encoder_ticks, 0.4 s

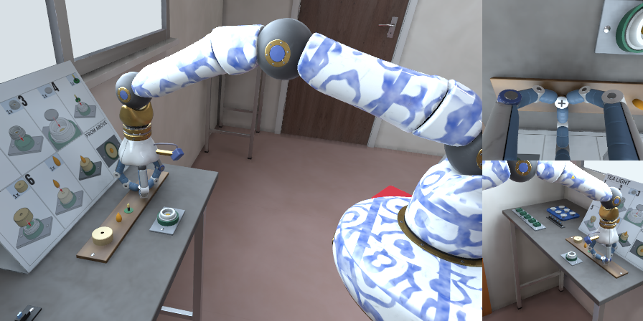R joints -7 69 2 50 -2 61 -73, 683 87 9, 1 -1 -100, 14 99 0, 15, tips 0 -18 132, 14 8 132, -12 7 132. Torso joints 517. Camera 172 584 487, 40 -78 -48, -87 -49 8
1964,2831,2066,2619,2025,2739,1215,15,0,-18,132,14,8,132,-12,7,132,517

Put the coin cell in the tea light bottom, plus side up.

1954,2738,2067,2724,2024,2727,1229,0,0,-11,130,6,3,128,-4,3,128,517
